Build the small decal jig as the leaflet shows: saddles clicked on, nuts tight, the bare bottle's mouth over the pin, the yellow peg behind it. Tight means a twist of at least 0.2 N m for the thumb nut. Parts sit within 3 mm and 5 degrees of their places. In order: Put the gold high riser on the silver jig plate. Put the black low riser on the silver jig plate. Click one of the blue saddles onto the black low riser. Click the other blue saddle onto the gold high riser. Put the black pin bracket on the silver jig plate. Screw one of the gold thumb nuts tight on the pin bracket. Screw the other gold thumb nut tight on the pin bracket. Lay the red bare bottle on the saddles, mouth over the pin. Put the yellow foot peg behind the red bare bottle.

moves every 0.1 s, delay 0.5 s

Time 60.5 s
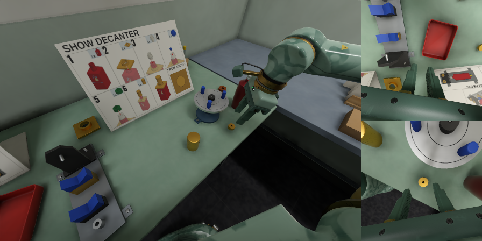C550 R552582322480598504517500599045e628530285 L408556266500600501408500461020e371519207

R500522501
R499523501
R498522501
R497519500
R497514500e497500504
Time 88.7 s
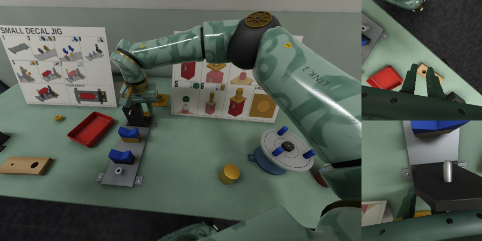C550 R469593333500600501401500513025e538522316 L408557266500600500408500461020e371519207

R500500500500509501510
R500499500500480500500
R500499499500457500500
R500499499500446500500
R501500500500445500500
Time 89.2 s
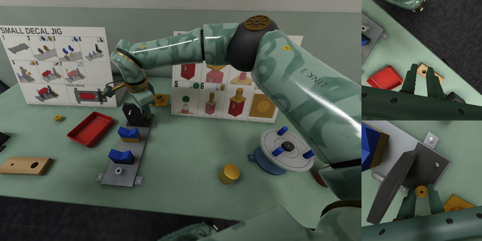C550 R469593333500600500447500585025e538524317 L408557266500600500408500461020e371519207

R501499500499445499500
R500499500499452499482
R500499500500489500500
R500499499501530501500
R500499499501551500500
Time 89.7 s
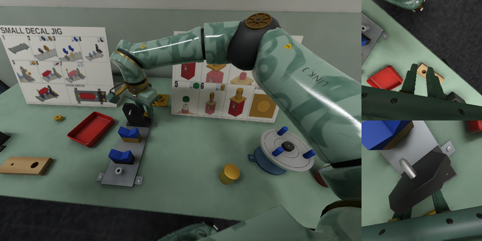C550 R469593333500600501405499531035e538522316 L408557266500600500408500461020e371519207

R500499499500555500500
R500499499500555501500
R500499499501552501500e503506502
R500499499501533501500
R500499499500509501510
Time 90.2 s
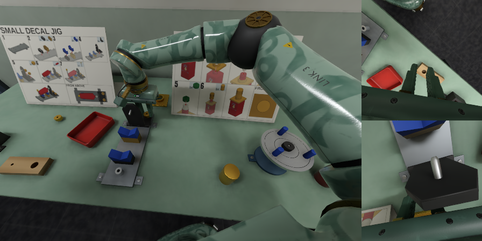C550 R469593333500600500405500532025e538522316 L408557266500600500408500461020e371519207

R500499499500480500500
R500499500500458500500
R500500500500447500500
R501500500500445500500
R501500500499444499500
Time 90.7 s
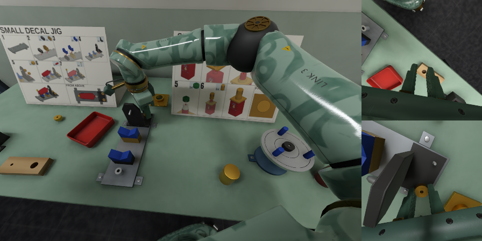C550 R469593333500600500446500584032e538524317 L408557266500600500408500461020e371519207

R500499500499452499482
R500499499500489500500
R500499499501530501500
R500499499500551501500
R500499499500556500500
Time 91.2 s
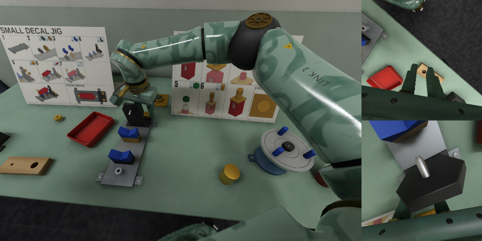C550 R469593333500600500401500512035e538522316 L408557266500600500408500461020e371519207

R500499499500556500500
R500499499501552501500
R500499499501533501500
R500499499500509501510
R500499499500480500500
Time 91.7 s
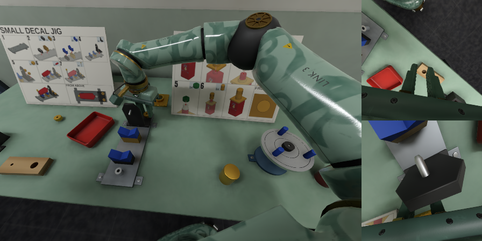C550 R469593333500600500414500550025e538523316 L408557266500600500408500461020e371519207

R500499500500457500500
R500499500500446500500
R501500500500444500500
R501500499499445499500
R500499500500452499482
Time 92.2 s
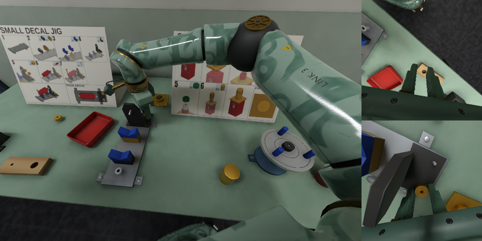C550 R469593333500600500438500579035e538523317 L408557266500600500408500461020e371519207

R500499500500490500500
R500499499500530500500
R500499499500551500500
R500499499501555501500
R500499500501555501500
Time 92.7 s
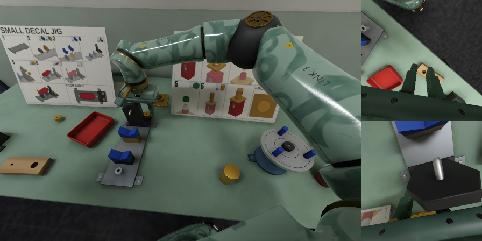C550 R469593333500600500400500495025e538522316 L408557266500600500408500461020e371519207

R500499500501552501500
R500499500500533501500
R500499500500512501500
hold
hold
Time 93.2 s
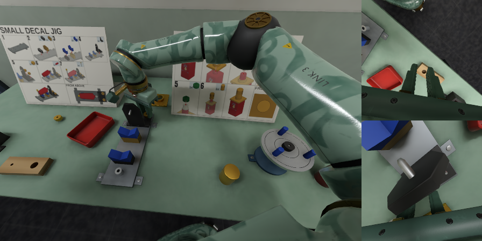C550 R469593333500600500425500566025e538523316 L408557266500600500408500461020e371519207

R500499500501478500510
R500499500500456500500
R500499499500445500500
R501499499500445499500
R501499499500445499500
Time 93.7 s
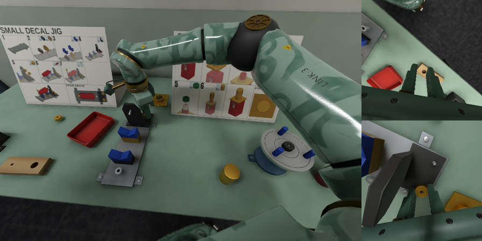C550 R469593333500600500448500585025e538523317 L408557266500600500408500461020e371519207

R500499500499452499482
R500500500499489500500
R500500499500530501500e502505502
R500500499501551501500
R500500499501556501500
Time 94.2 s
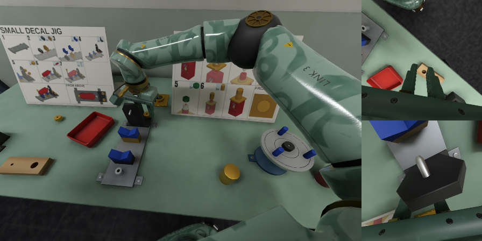C550 R469593333500600501401500512035e538521316 L408557266500600500408500461020e371519207

R500500499500556501500
R500500499500552501500
R500500499500533500500
R500500499500509500510
R500500500500480500500
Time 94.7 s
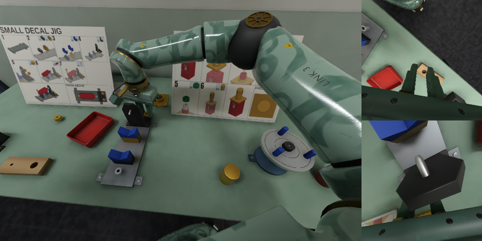C550 R469592333500600501414500550025e538523316 L408557265500600500408500461020e371519207

R500499500500458500500
R500499500500447500500
R501499499500444500500
R501499499499444499500
R500499500500452499482
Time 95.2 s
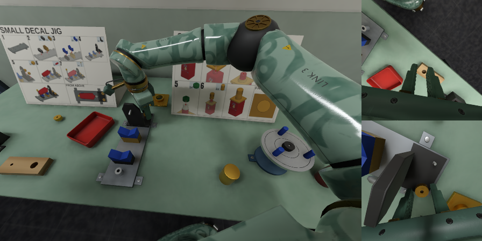C550 R469593333500600500438500579035e538523317 L408557265500600500408500461020e371519207

R500499500500489500500
R500499500500530500500
R500499500500552500500
R500499500501556501500
R500499500501555501500
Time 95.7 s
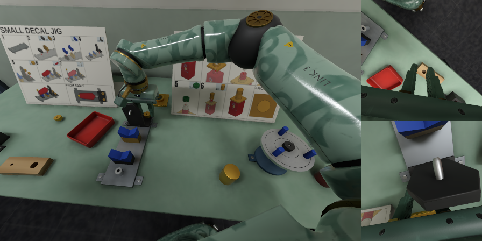C550 R469592333500600500400500495025e538522316 L408557265500600500408500461020e371519207

R500499500501551501500
R500499499501533501500
R500499499501509501510
R500499499500480500500
R500499500500458500500
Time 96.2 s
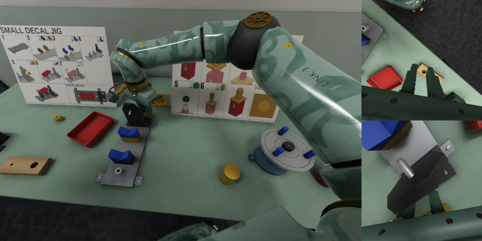C550 R469592333500600500425500567025e538523316 L408557265500600500408500461020e371519207

R500499500500447500500
R500499500499444499500
R500500499499444499500
R501500499500452500482
R501499499500489500500
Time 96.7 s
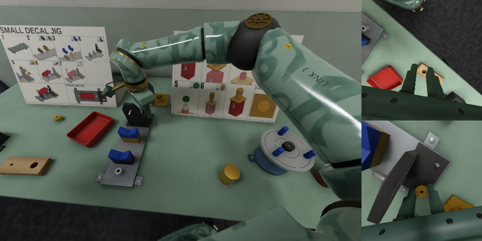C550 R469592333500600500425500566025e538523316 L408557265500600500408500461020e371519207

R501499500500530500500
R500499500500552500500
R500499500501555501500e502506502
R500499500501555501500
R500499500501552501500
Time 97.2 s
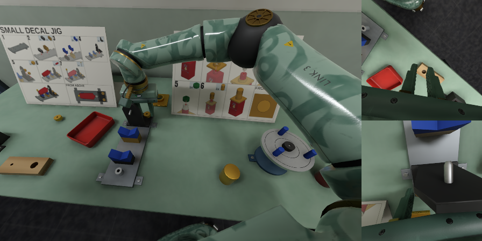C550 R469593333500600500400500496025e538521316 L408557265500600500408500461020e371519207

R500499500501534500500
R500499500500509500510
R501499500500480500500
R501499500500457500500
R500499499500446500500
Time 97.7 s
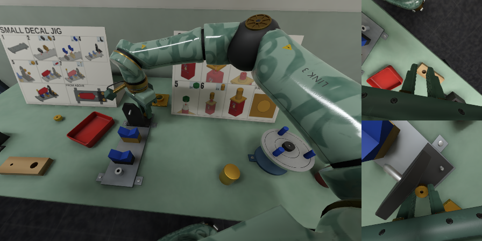C550 R469593333500600500439500579025e538524317 L408557265500600500408500461020e371519207

R500499499499445500500
R500500499499445499500
R500500500500452499482
R500499500500490500500
R501499499500530500500
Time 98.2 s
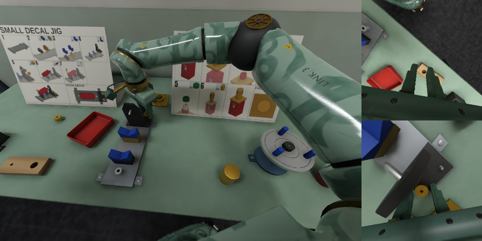C550 R469592333500600501413499549035e538523316 L408557265500600500408500461020e371519207

R500499499501551500500
R500499499501555501500
R500499499501556501500
R500499499500552501500
R500499499500533501500
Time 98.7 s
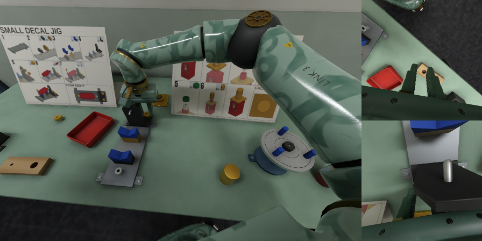C550 R469593333500600500401500513025e538522316 L408557265500600500408500461020e371519207

R500499499500509501510
R500499499500480500500
R500499500500457500500
R500499500500447500500
R500499500500445500500
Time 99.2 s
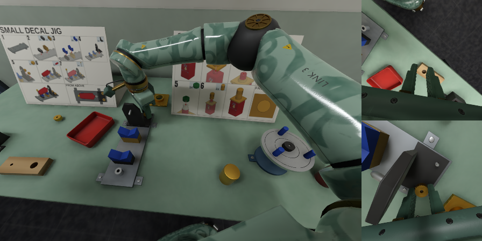C550 R469593333500600500447500585025e538523316 L408557265500600500408500461020e371519207

R501499499500444499500
R501499500500452499482
R500499500500489500500
R500500500500530500500
R500500500500551500500
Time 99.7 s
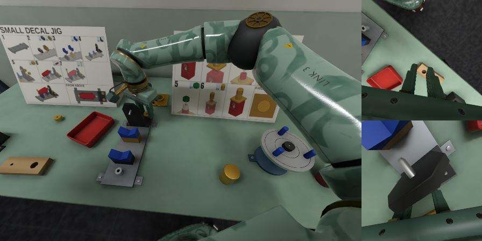C550 R469592333499600500405499531035e538522316 L408557265500600500408500461020e371519207

R500500500500555501500
R500500500501555501500
R500500500501552501500
R500500500501534501500
hold
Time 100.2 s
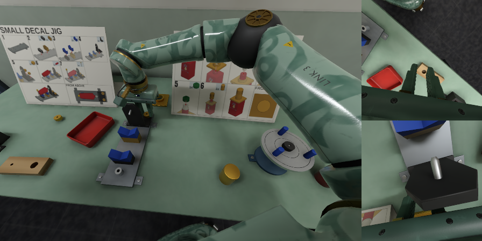C550 R469592333500600500405500532025e538522316 L408557265500600500408500461020e371519207

hold
hold
R500499500500478500510
R500499500500456500500
R500500499500446500500
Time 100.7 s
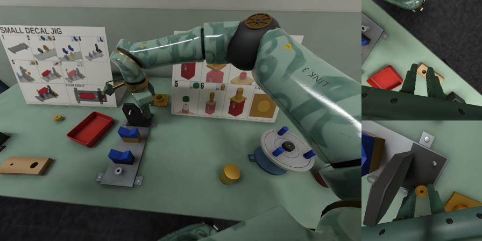C550 R469592333500600500448500586025e538523316 L408557265500600500408500461020e371519207

R501500499500444499500
R501499500500444499500
R500499500500452500482
R500499499500490500500
R500499499500530500500
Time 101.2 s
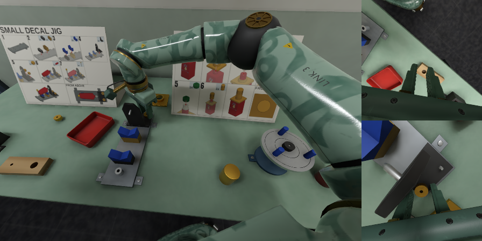C550 R469593333500600500413500550035e538522316 L408557265500600500408500461020e371519207

R500499500500551500500e501506501
R500499500500555501500
R500499500501555501500
R500499500501552501500
R500499499501533501500
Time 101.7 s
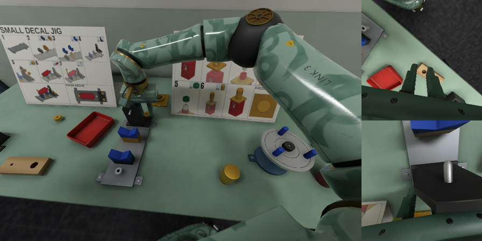C550 R469593333500600501401500513025e538521316 L408557265500600500408500461020e371519207

R500499499500510501510
R500499499500480500500
R500499500500457500500
R500499500500446499500
R501500500500445499500
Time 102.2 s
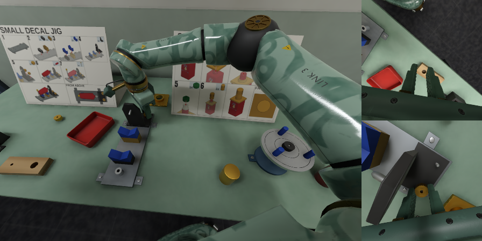C550 R469593333500600500446500584025e538524317 L408557265500600500408500461020e371519207

R501500499499445500500
R501499499499452500482
R500499500500489500500
R500499500501530500500
R500499500501552500500
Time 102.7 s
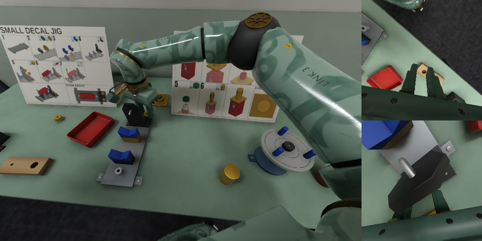C550 R469593333500600501405500531035e538522316 L408557266500600500408500461020e371519207

R500499500500556500500
R500499500500555501500
R500499500501551501500
R500499500501533500500
R500499500501509500510
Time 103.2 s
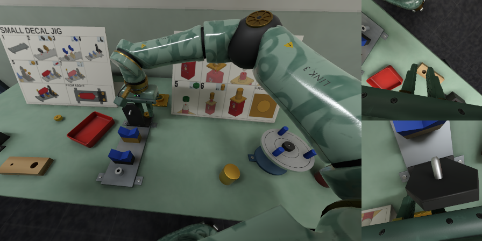C550 R469593333500600501405500532025e538522316 L408557265500600500408500461020e371519207

R500499500500480500500
R501500499500458500500
R501500499500447500500
R500499499499444500500
R500499500499445499500
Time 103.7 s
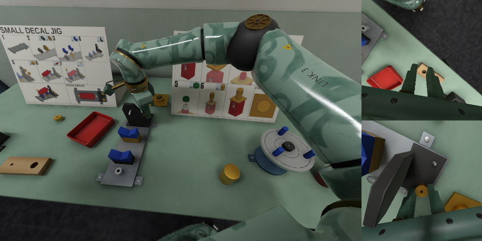C550 R469592333500600500446500584036e538523316 L408557266500600500408500461020e371519207

R500499500500452499482
R500499499500490500500
R500499499500530501500
R500499499500551501500
R500499499500555501500
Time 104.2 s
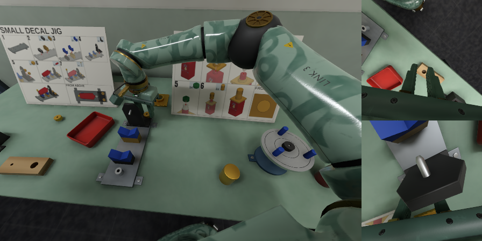C550 R469593333500600500401500511035e538522316 L408557266500600500408500461020e371519207

R500499499501555501500
R500499499501551501500
R500499499500533501500
R500499499500510500510
R500499499500480500500
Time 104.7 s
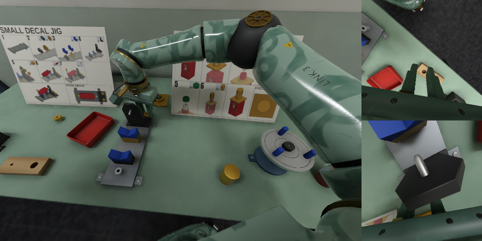C550 R469593333500600500414500551025e538522316 L408557265500600500408500461020e371519207

R500499499500457500500
R500500500500447500500
R500500500500445499500
R500499500499444499500
R501499500499452499482
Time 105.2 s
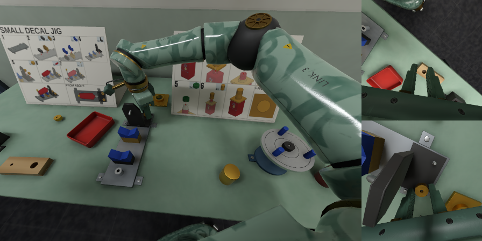C550 R469592333500600500438500579035e538523316 L408557266500600500408500461020e371519207

R501499500500489500500
R500500499500529501500
R500499499500551501500e502506502
R500499499501555501500
R500499499501555501500
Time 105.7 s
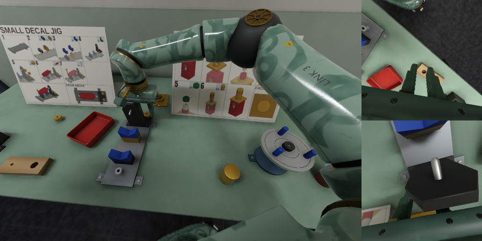C550 R469592333500600500400500495031e538521316 L408557266500600500408500461020e371519207

R500499499500552501500
R500499499500534501500
R500499499500509500510
R500499499500480500500
R500499500500457500500
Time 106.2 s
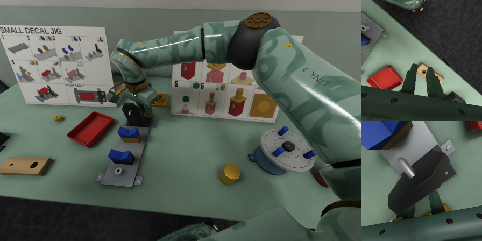C550 R469593333500600501425500566025e538523316 L408557266500600500408500461020e371519207

R501500500500447500500
R500500500500445500500
R500499499500445499500
R500499500500452499482
R501499500500489500500
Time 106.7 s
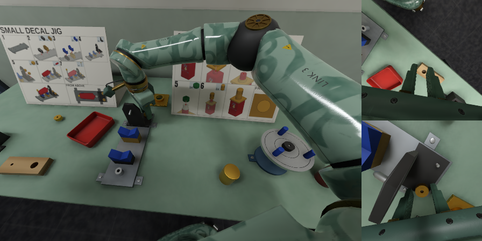C550 R469592333500600500425500566035e538523316 L408557266500600500408500461020e371519207

R500499500500530500500
R500499500500551500500
R500499500500556501500
R500499499501556501500
R500500499501552501500
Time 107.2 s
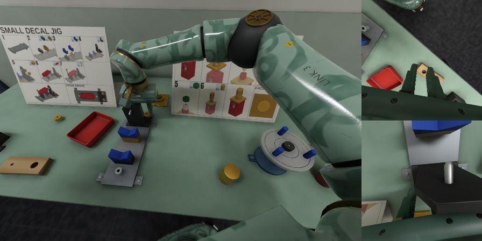C550 R469593333500600501400500496025e538522316 L408557266500600500408500461020e371519207

R500499500500496500500
hold
hold
R500499500500499500500
hold
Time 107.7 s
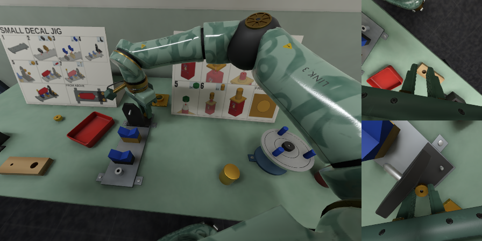C550 R469592333500600500438500579026e538523316 L408557266500600500408500461020e371519207

R500499500500499500510
R500499500500500500505
hold
hold
hold
hold
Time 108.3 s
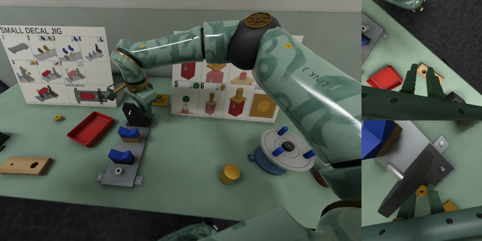C550 R469592333500600500423500563032e538522316 L408557266500600500408500461020e371519207

hold
hold
R501500499500498500500
R501500499500486500500
R500500500500470500500
R500499500500460500500
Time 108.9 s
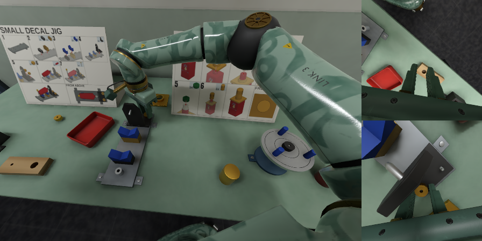C550 R469592333500600500423500564030e538522316 L408557266500600500408500461020e371519207

R500499500500458500500
R501499500500471500500
R500499499500488500500
R500499499
R500499499500500500470
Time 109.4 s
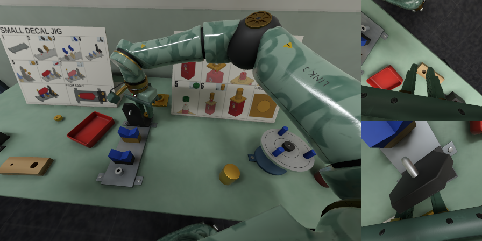C550 R469593333500600500405500532030e538522316 L408557266500600500408500461020e371519207

hold
hold
hold
R500499500500501500500
R500499500500511500500
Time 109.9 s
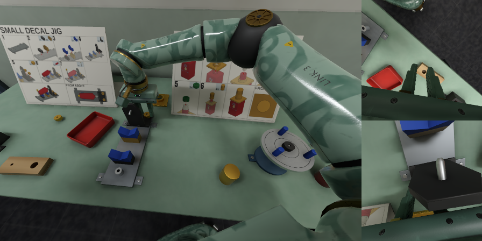C550 R469592333500600500400500506025e538521316 L408557266500600500408500461020e371519207

R500499500500524500500
R500499499500531500500
R500500499500533500500
R500500499501527500500
R500500500501518500500
R500499500500513501500
R500499500500512501500
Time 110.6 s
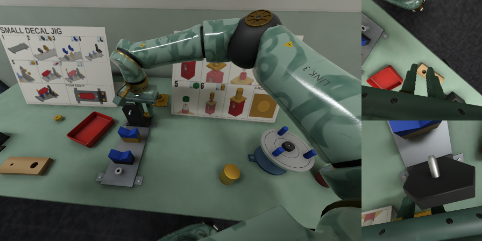C550 R469592333500600500404500527025e538522316 L408557266500600500408500461020e371519207

R500499500500511500500
R500499500500511500500
R500500500501518500500
R500500500501527500500
R500500499500522500500
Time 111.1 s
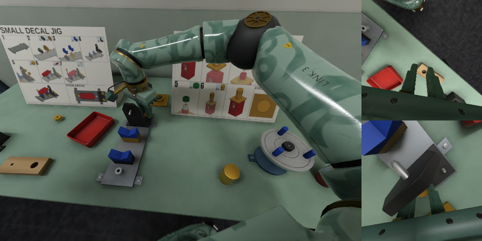C550 R469592333500600500421500561025e538522316 L408557266500600500408500461020e371519207

R500500499500510501500
hold
hold
R500499500500500500510
R500499500500500500509
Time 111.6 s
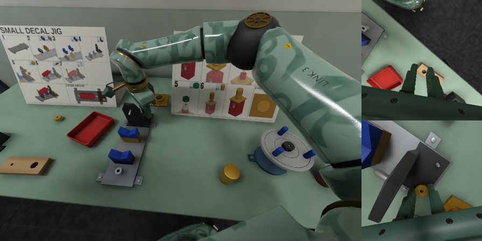C550 R469592333501600500444500583026e538523316 L408557266500600500408500461020e371519207

hold
hold
L500500500
R501486499 L495504511500499500500
R503469499 L488508526500498500500
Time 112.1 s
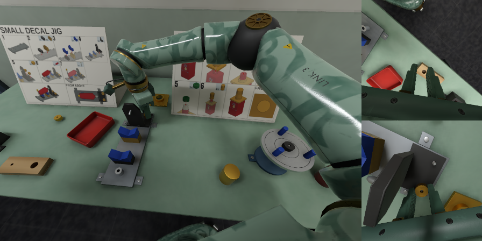C550 R469592333500600500448500585036e538523316 L408557266500600500408500461020e371519207

R519462496 L482513541500496500500
R539465492 L478516550500495500524
R554472489 L476518554501495500500
R559477487 L476518555501495501500
R560481485 L475518555501495501500
R561482486 L475517555501495501500
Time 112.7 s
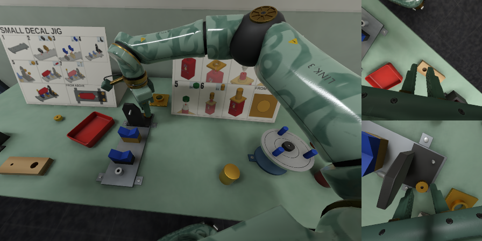C550 R470584333500600500448500585034e542516316 L404559273500600500409500459020e371519213

R561483486 L475517555502495501500
R561482486 L476518554502495501500
R561482486 L477518550502496501500
R561483486 L480517545502496501500
R561483486 L483517537501497501500
